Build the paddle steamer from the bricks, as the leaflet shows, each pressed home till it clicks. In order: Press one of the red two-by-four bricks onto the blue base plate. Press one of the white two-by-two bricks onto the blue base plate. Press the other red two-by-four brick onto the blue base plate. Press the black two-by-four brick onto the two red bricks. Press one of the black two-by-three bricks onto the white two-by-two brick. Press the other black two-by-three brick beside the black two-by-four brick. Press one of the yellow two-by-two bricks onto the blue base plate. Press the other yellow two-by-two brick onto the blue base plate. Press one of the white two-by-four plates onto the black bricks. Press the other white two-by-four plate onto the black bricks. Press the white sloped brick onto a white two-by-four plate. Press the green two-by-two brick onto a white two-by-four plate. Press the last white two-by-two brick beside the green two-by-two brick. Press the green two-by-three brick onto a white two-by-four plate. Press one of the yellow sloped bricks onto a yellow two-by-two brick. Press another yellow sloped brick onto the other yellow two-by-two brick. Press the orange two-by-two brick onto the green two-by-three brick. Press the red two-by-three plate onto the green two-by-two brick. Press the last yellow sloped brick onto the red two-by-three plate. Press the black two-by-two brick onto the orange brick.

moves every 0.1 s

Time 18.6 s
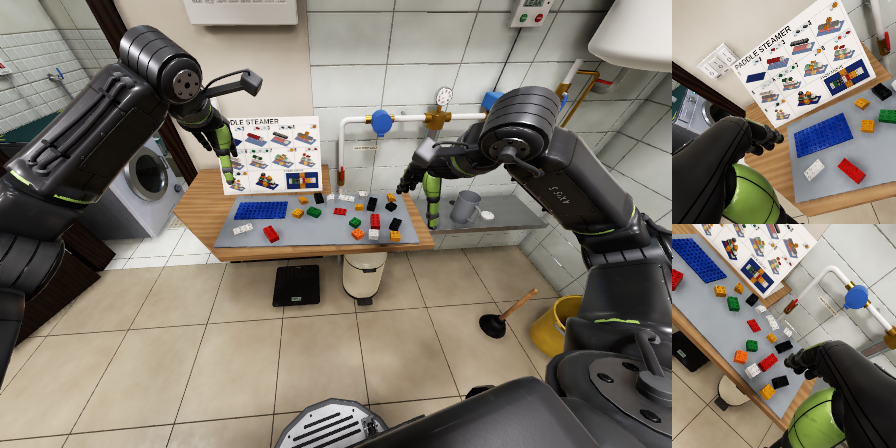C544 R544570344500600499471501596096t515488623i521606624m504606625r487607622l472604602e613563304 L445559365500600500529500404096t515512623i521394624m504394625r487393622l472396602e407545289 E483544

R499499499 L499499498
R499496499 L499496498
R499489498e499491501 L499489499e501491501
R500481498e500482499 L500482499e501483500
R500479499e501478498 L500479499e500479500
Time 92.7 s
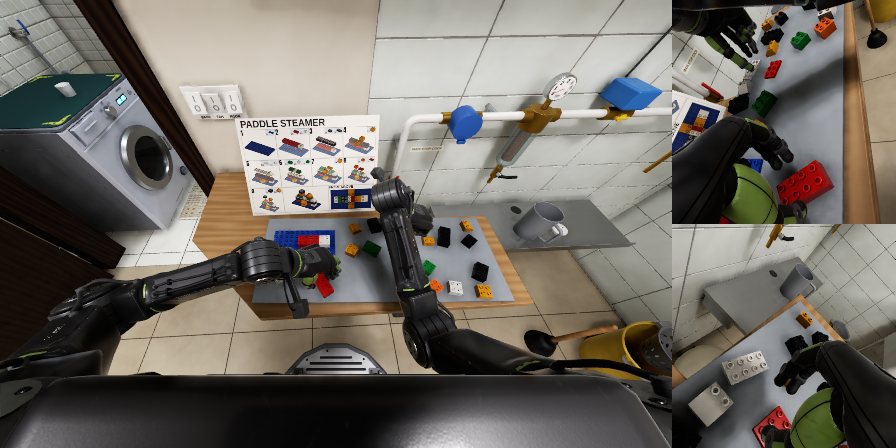C553 R556632347500600500597500524041t515519624i524575625m506575625r490540566l479539559e549618274 L494634309500600500417500445041t515481624i524425625m506425625r490460566l479461559e400597279 E500554

R538498502501524500500e489493510
R539499501500523500500e493492513
R540500501500523500500e497491516
R541500501500522499500e502491517
R539499501500519499500e507491517
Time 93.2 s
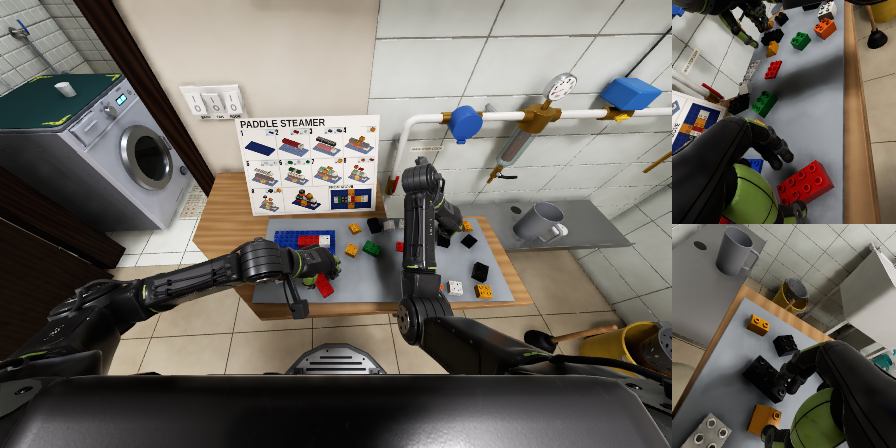C553 R578632348500600500598500482041t515519624i524575625m506575625r490540566l479539559e546614281 L494634309500600500417500445041t515481624i524425625m506425625r490460566l479461559e400597279 E500554

R535500501500516500500e510492515
R526502501500510500500e511495509
R516505500e511499503
R507503499e507501499
L500500499
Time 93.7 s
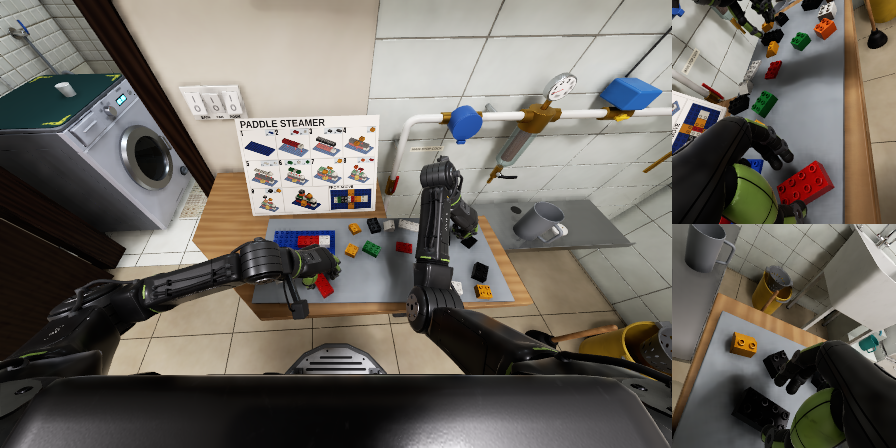C553 R587634348500600500596500471041t515519624i524575625m506575625r490540566l479539559e551612285 L494634309500600500417500445041t515481624i524425625m506425625r490460566l479461559e400597279 E500554

hold
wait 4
R500500499
hold
hold
hold
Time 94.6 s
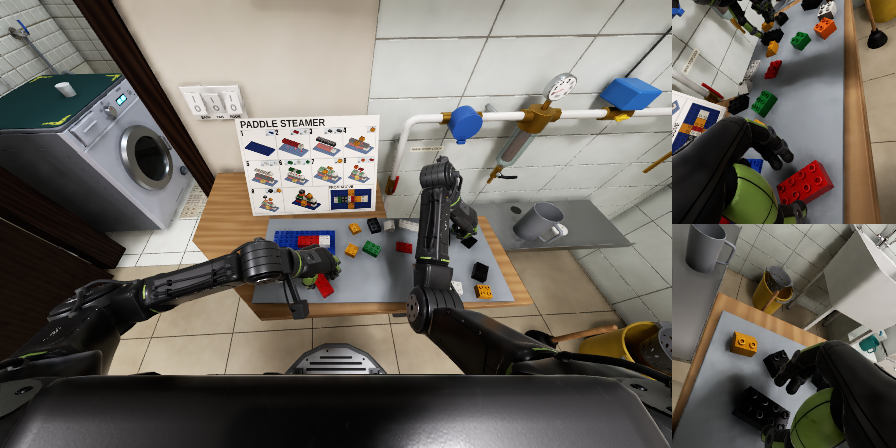C553 R587634348500600500596500471041t515519624i524575625m506575625r490540566l479539559e551612285 L494634309500600500417500445041t515481624i524425625m506425625r490460566l479461559e400597279 E500554

R499503500501501500500 L501503500
R498507501e503501500 L501508500500499500500
R498511501500501500500e507502498 L501510499
R500511500e507502498 L500510499
R501510499e506502497 L500509499
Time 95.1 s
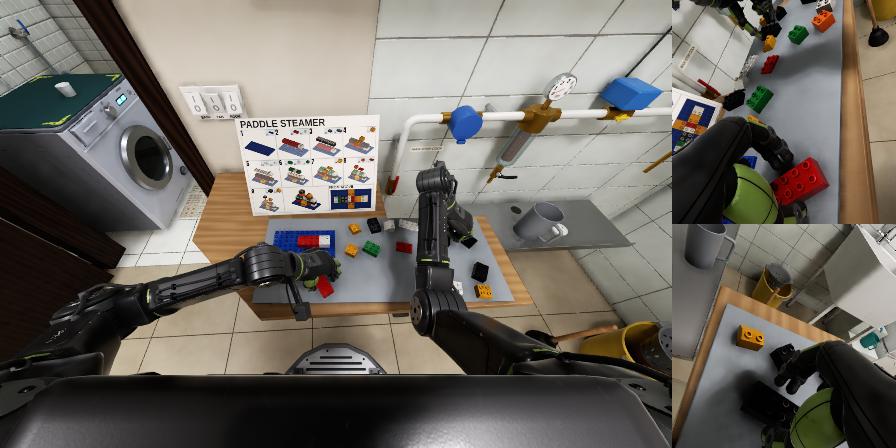C553 R587639349500600500595500469041t515519624i524575625m506575625r490540566l479539559e553613284 L494638310500600500417500444041t515481624i524425625m506425625r490460566l479461559e401598277 E500554

R500507499e506502498 L500507499
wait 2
R500499499
hold
Rt500505500i500494500m501495500 Lt500494500i500506500m500506500
Rt500511500i500488500m501489500 Lt500488500i500512500m500512500
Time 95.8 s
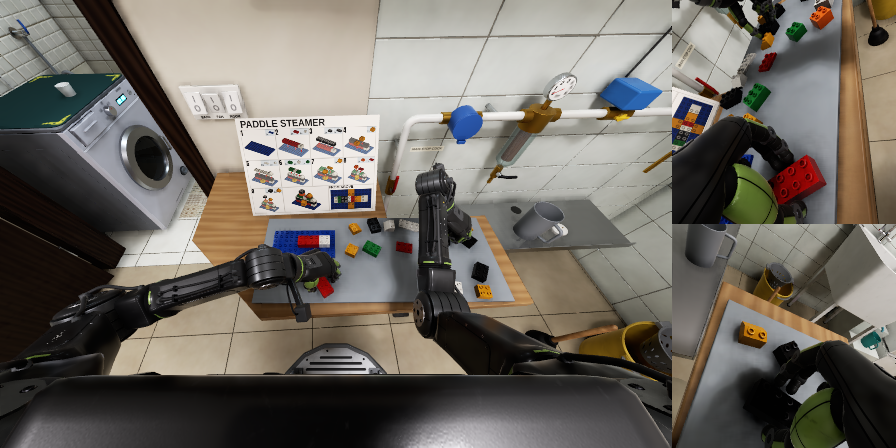C553 R587641349500600500595500469039t515520624i524574625m506574625r490540566l479539559e555613283 L494640309500600500417500444039t515480624i524426625m506426626r490460566l479461559e401599277 E500554

Rt500511500i500488500m500489500e506500500 Li500512500m500512500
Rt500509500i500495500m500496500 Lt500494498i500503499m500503498
Rt501506499i499497499 Lt501481494i499507497m500507496r500500497l500500498
Rt502519494i498492497m500493497r500500498l500500498 Lt503469488i498512495m500512493
Rt503531488i497485495m499486494r500500497l501500497 Lt503468488i498514495m499514494r500500497l501500497
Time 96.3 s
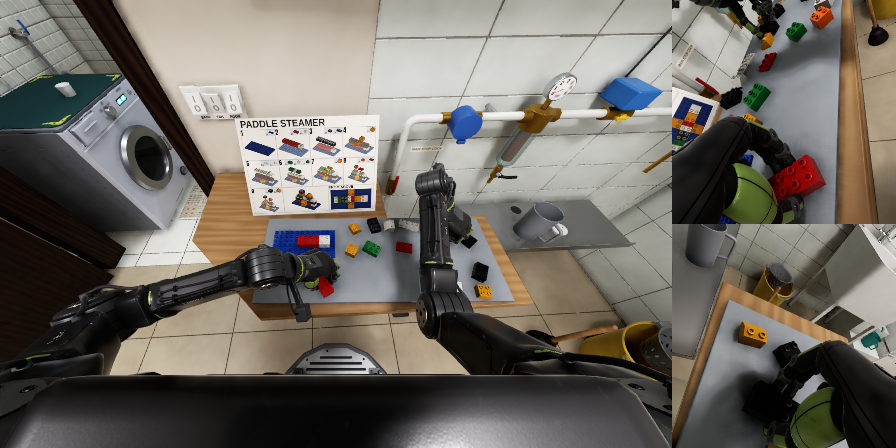C553 R586641349500600500595500469028t515525625i524567626m507568626r490540566l478539559e556613283 L494640310500600500417500444027t515474624i524432625m506432625r490459564l479461558e401599277 E500554

R501499499t503532487i498483494m499485493 Lt504468488i498516495m499516494r500500497
Rt503533487i498481494m499483493r500500497l501501497 Ll501499498
Rr500500497 Lr500500497l500500498
Rl500500498 Lr500500497l500500498
Rr500500497l500500498
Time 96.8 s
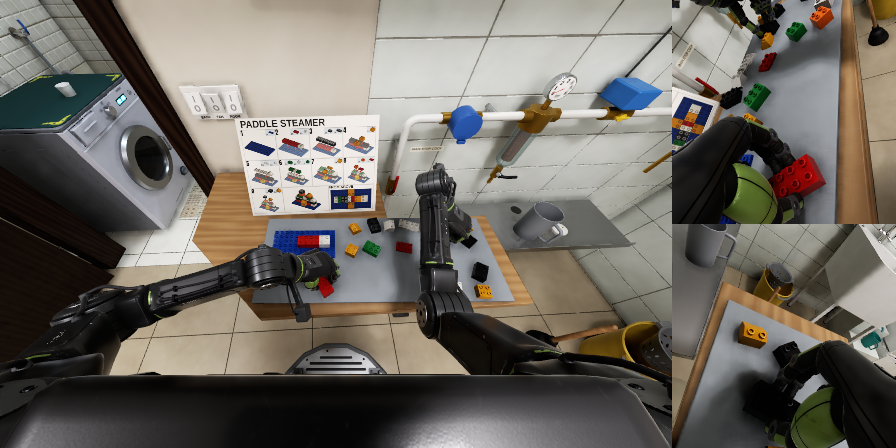C553 R587641349500600500595500469025t515526624i524566626m507567625r490540561l479540555e556613283 L494640309500600500417500444026t515473624i524432625m506432625r491460560l479460555e401599277 E500554

L500498500r500499497l500499498
R500494499t504533487r500501497l500501498 L499492501500498500500
R500489499e493497504 L497485503500496500500
R500482500e485495506 L492481508500490500500r499499499l500499498
R499479500r499501499l500501499e483494508 L486479515500484500500
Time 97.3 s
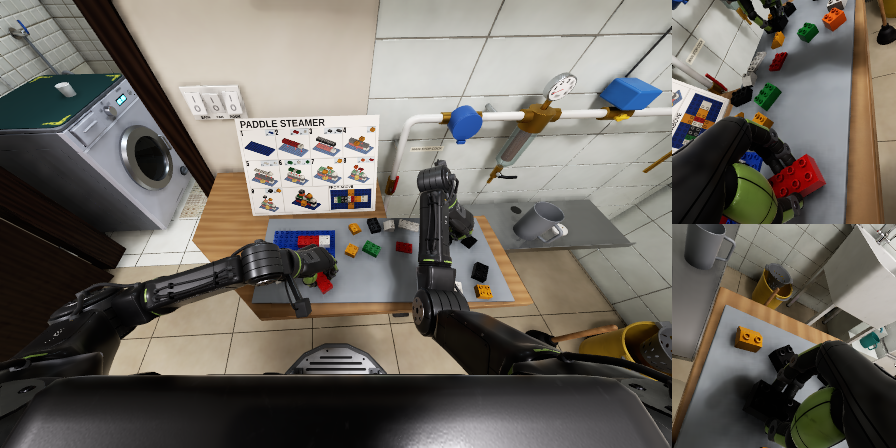C553 R587638349500600500595500469025t515526624i524566626m507567625r490541557l479541552e553612285 L493636311500600500420500440026t515473624i524432625m506432625r491459557l479459552e400598277 E500554

R500481499e487494507 L481482521500480500500
R500486498e491495505 L479486524501478500500r500499499
R500492499r500501499l500500499e495497503 L479490525501477500500
L479493525500476500500
R501499499 L478494525500476500500
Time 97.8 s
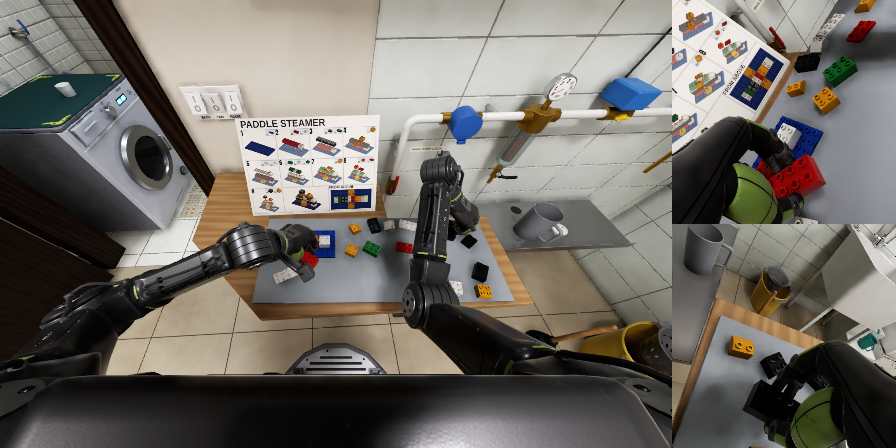C553 R587631349500600500595500469025t515526624i524566626m507567625r490542556l478542551e549610287 L482629325500600500453500412026t515473624i524432625m506432625r490457556l478458551e399597277 E500554

L478495525500476500500
L477497526500477500500
L477498526501478501500
L478500525501481501500
L481502523500484500500
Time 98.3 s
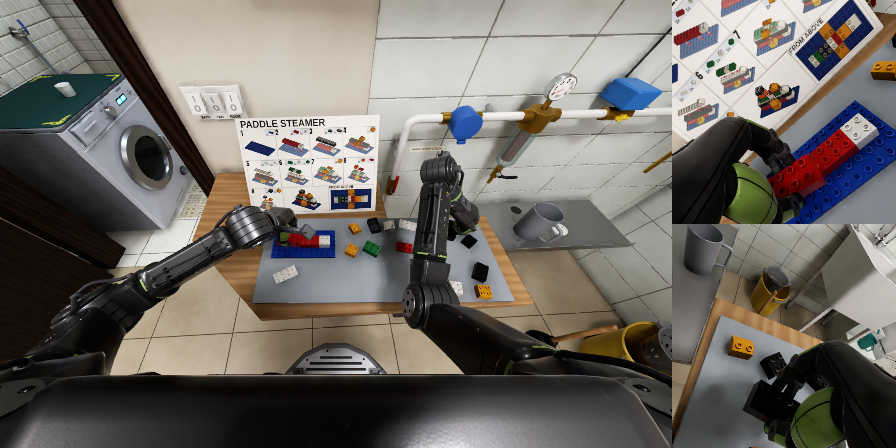C553 R587631349500600500595500469025t515526624i524566626m507567625r490543556l478542551e549610287 L469628339500600500492500400026t515473624i524432625m506432625r490457556l478458551e401598279 E500554

L488507514500491500500
L495510505
L499507500
hold
hold
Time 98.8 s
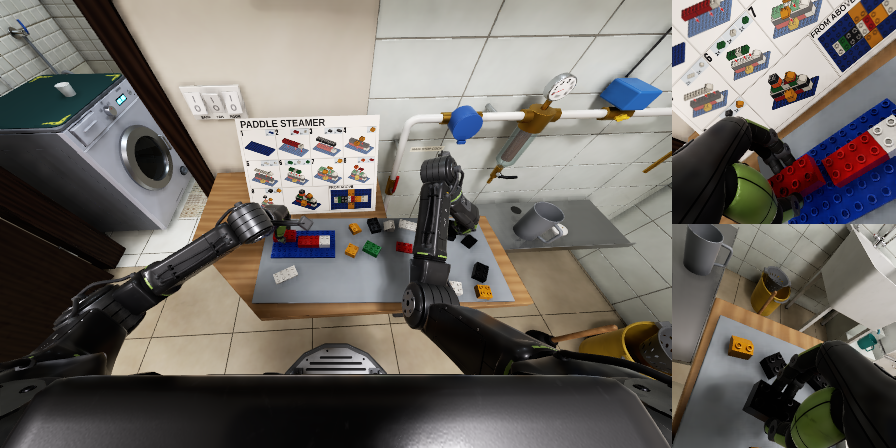C553 R587631349500600500595500469025t515526624i524566626m507567625r490543556l478542551e549610287 L466632343500600500500500400026t515473624i524432625m506432625r490457556l478458551e402599278 E500554

hold
hold
L501499499
hold
L501499499
L501499499500499500500
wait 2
L500502498
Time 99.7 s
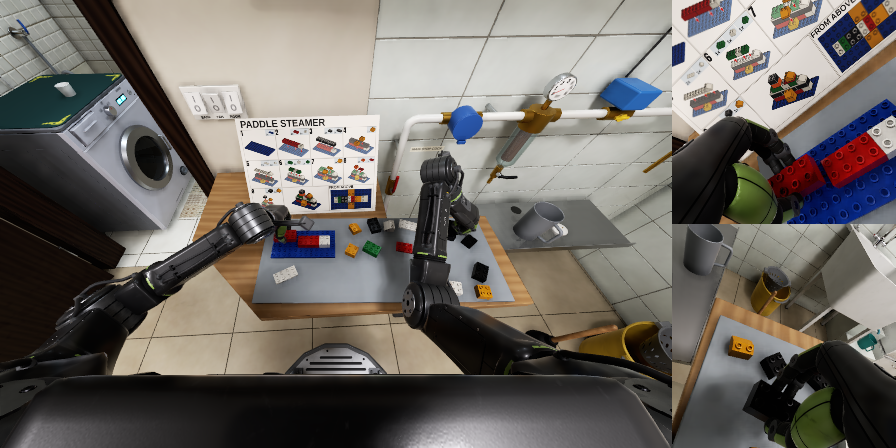C553 R587631349500600500595500469025t515526624i524566626m507567625r490543556l478542551e549610287 L466632343500600500501500400026t515473624i524432625m506432625r490457556l478458551e402599278 E500554

L500506498
L500509498
L500509499
L502508499
L503507499
